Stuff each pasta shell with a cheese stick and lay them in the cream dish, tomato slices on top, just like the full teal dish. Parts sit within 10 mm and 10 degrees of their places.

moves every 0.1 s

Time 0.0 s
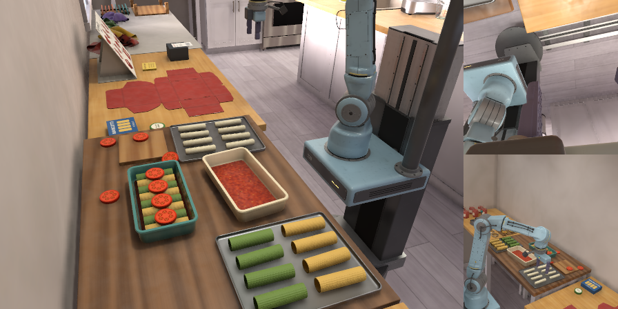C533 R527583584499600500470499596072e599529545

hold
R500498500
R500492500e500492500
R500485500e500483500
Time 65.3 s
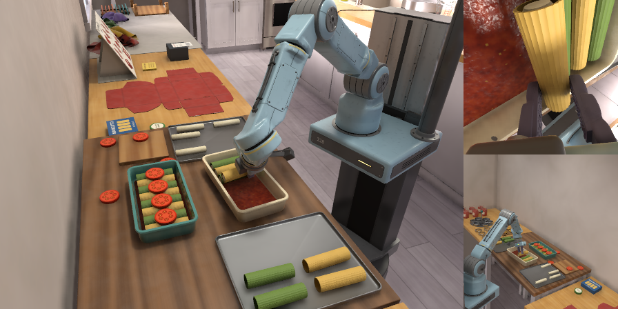C533 R514640451495585553461449577028e552546477

R500518502
R500510501
hold
R500500500500500501504
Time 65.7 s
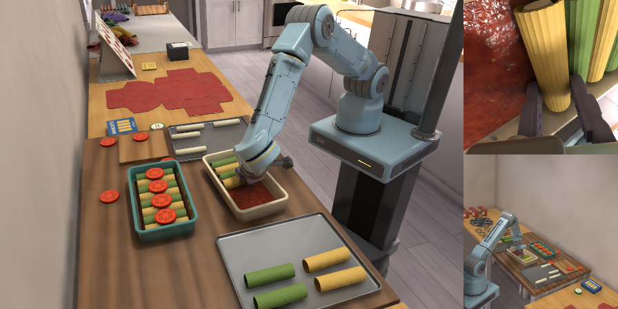C533 R514646451495585553461449577028e550548476

hold
hold
hold
hold
hold
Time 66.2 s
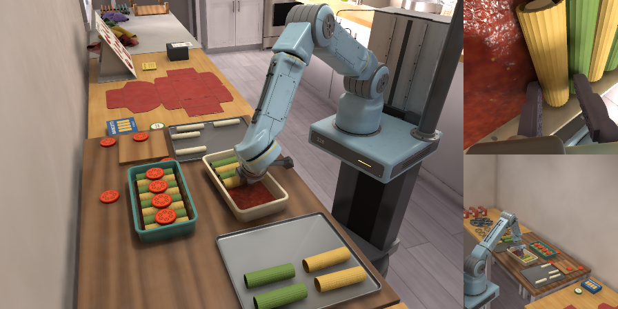C533 R514646451494585553462449577032e550548476

R500495497
R500487495
R500476494
R502469493499500500508
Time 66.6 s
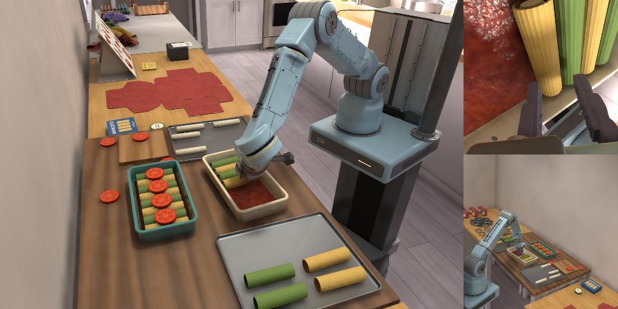C533 R514640450494585553462449577032e552545476

R510472483497500499500
R519479471494501499500
R525490462492501500500e509496495
R529499458490501499500
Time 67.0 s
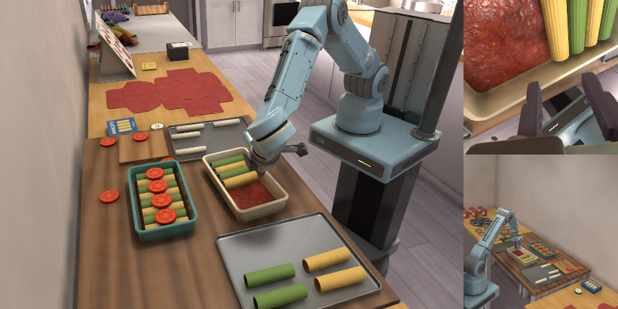C533 R522630438495589546462456581040e557541475

R529504457489502499500
R530505456489502499500
R530504456490501499500
R529504456490501499500
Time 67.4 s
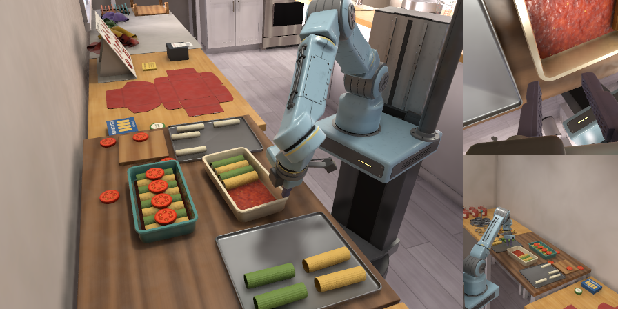C533 R535632419497595531463470588040e561544469

R529504456489502499500
R530503456489502499500
R530503456489501500500e509510486
R529504456489501500500e508512485
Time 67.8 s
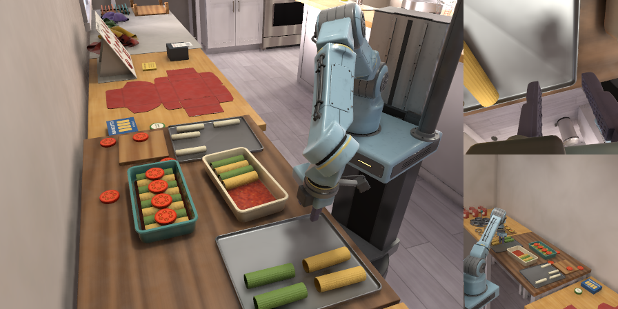C533 R548633399499599516465485593040e566548463

R527503458490502499500
R526502461491501499500
R519502471493501500500
R513502481495501500500
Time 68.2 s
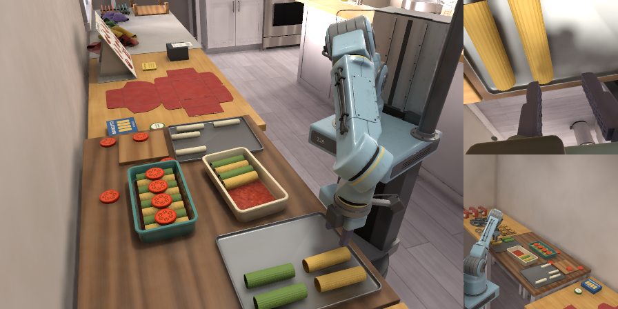C533 R559635383500600503467498594040e570553456

R506501491497500500500
hold
hold
hold
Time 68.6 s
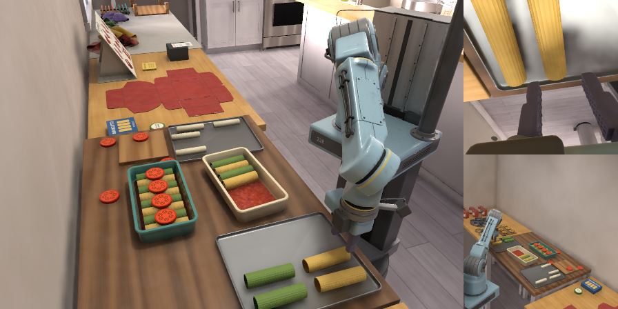C533 R561635380500600500467500594040e571553455

R497505500
R496511500
R495518500
R496521500
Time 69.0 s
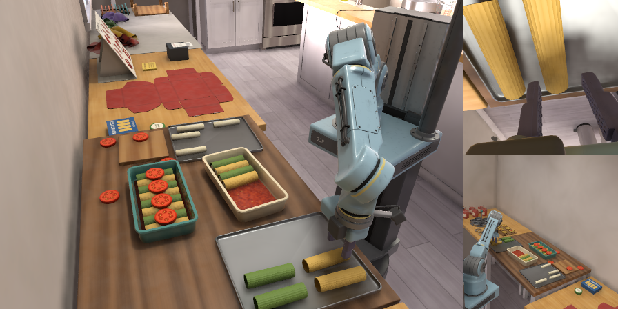C533 R559641380500600500467500594040e570556454

R498519501
R500514501
R500507501
R500502500
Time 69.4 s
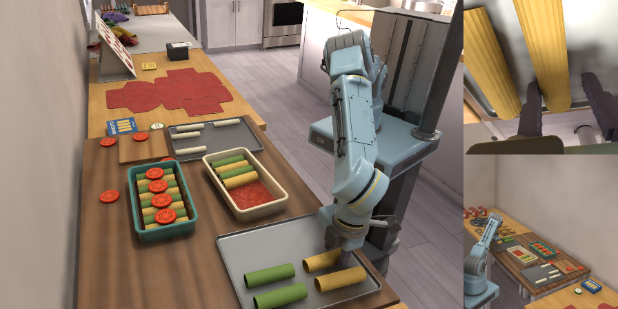C533 R559646381500600500467500594040e569559453

hold
R500500500500500500490
hold
hold
hold
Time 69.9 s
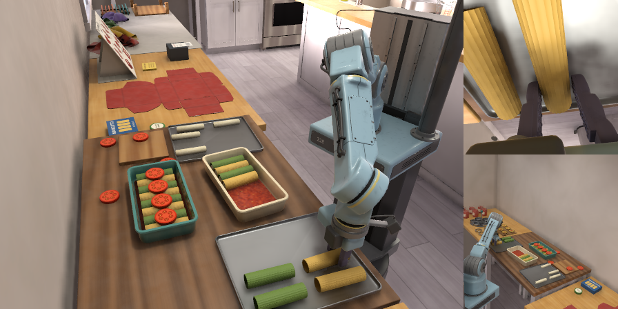C533 R559646381500600500467500594030e569559453

hold
hold
R500499499500500500497
hold
R500500500
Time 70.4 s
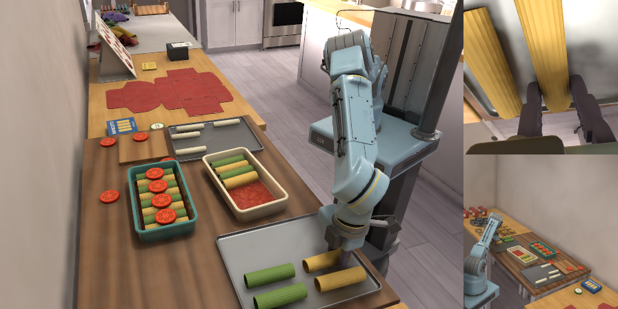C533 R559645380500600500467500594028e569559453

hold
hold
hold
R500492500
R500482501
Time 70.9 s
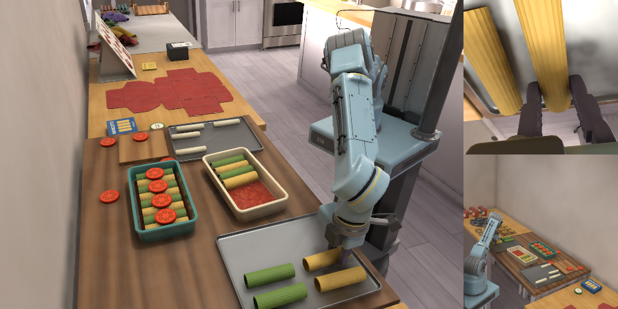C533 R559643381500600500467500594028e569558453

R497472507
R493469517500501499500
R487478532500501498500e486472528
R482492544501501498500e481473533
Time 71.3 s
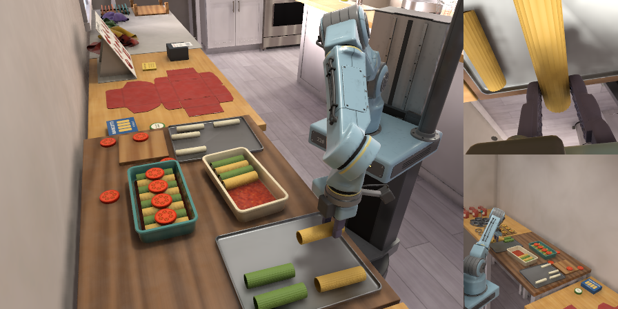C533 R555633391502600500468500595028e567548462

R479499549e482475534
R480499550500502499500
R480498551500502498500
R479498550501501498500
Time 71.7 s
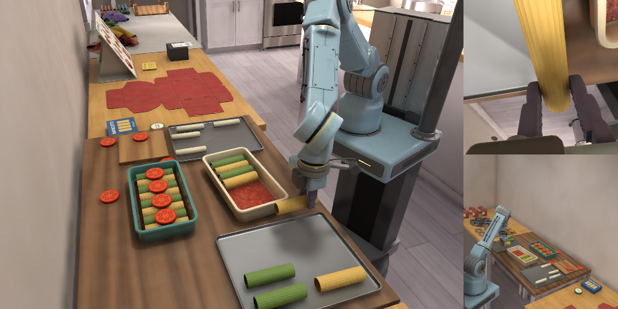C533 R546632413504600500470501596028e560537477

R479499550501501498500
R479498550501502498500
R480498550
R480499550501501499500e491488534
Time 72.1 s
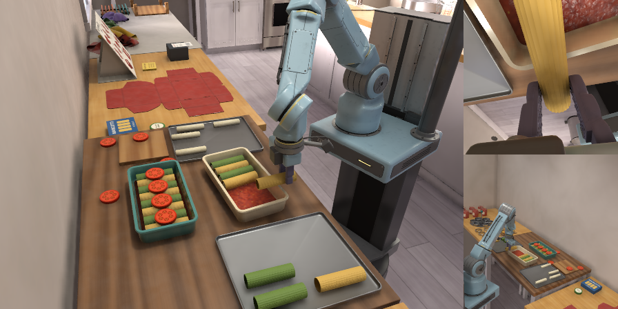C533 R536632436506600501472501596028e556529492

R480499549501501498500
R479498549501501498500
R480498549501501499500
R480499550500502499500
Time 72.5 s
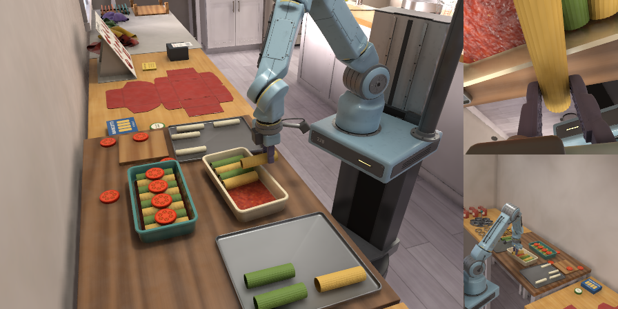C533 R527631458508600502474500597028e553525507

R480499549500502498500
R479499549501501498500
R479500548501501498500e495499531
R480502549e494500531
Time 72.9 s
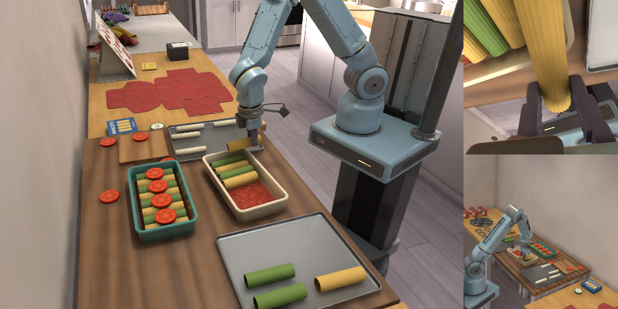C533 R519631477511599502476501597028e551523521

R480504550501501499500e494501528
R480505550501502499500
R480507547500502498500
R482507542
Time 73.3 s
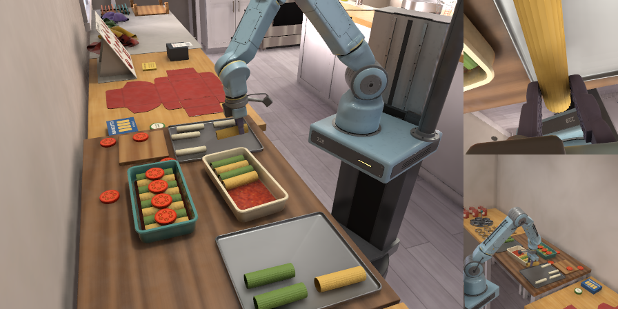C533 R509634501513599502478501598028e548524533

R487506533501501499500
R491505522
R495502510
hold
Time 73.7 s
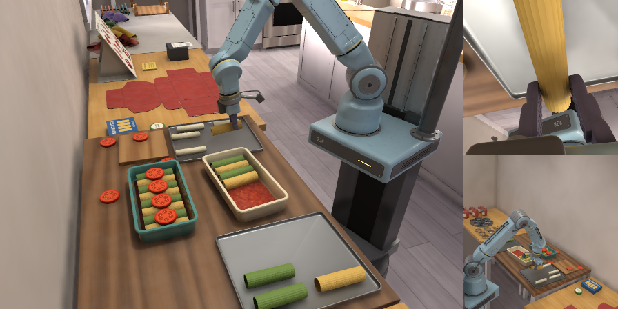C533 R506635509514599503479500598028e547526538

hold
hold
hold
R496498505501499496500
R490496511502499492500
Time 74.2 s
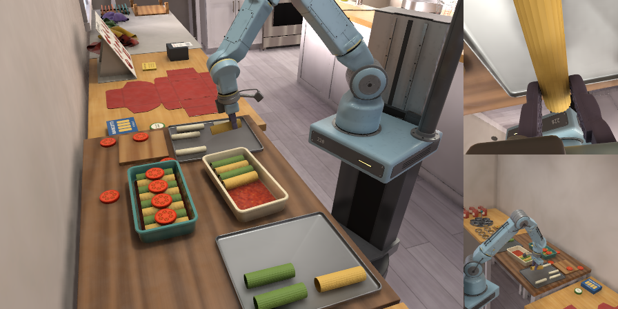C533 R504634511518598504478500598028e546526538

R483495519503499487500
R479493524504498483500
R478495522504498482500
R482499515504499483500
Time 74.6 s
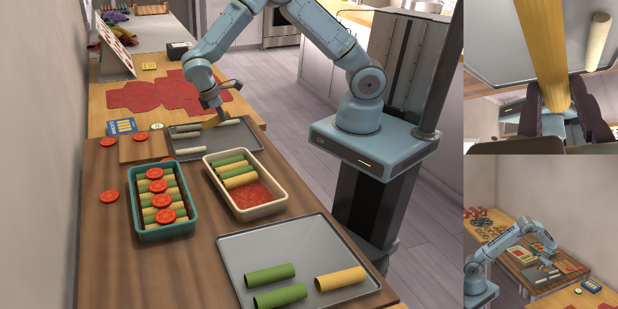C533 R497632519538592509476500597028e537536540

R487504506503499484500
R490508500503500487500
R491509498502500492500
R492508498
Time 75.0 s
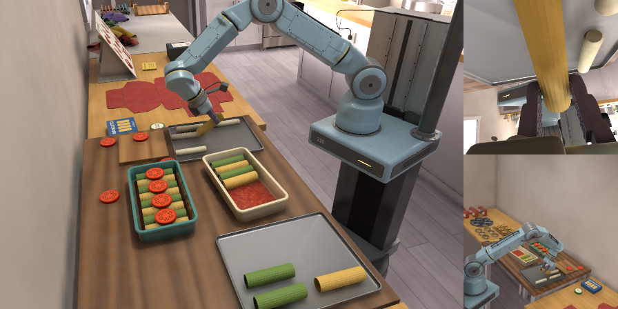C533 R491635521555582513476501597028e528548537

R494506498500500501500
R496505499499500504500e499502504
R499507500498500509500e506492510
R501509501497500514500
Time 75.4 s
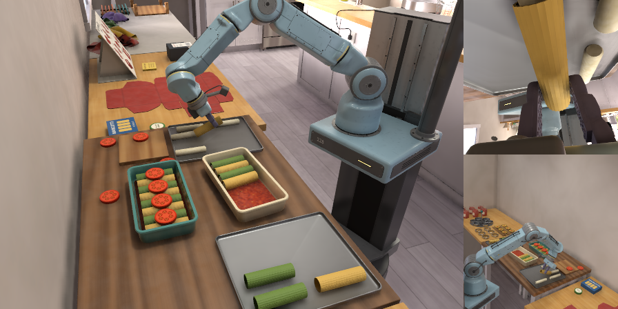C533 R490638520549586512476500597028e528548538

R501509500496500516500
R500508500496500515500
R497507499497500513500
R496506499498500510500
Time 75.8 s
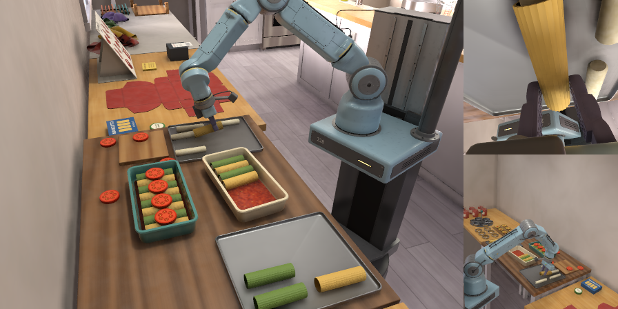C533 R489642520527596507475500597028e533541542

R497503499499500505500
hold
hold
R493500498
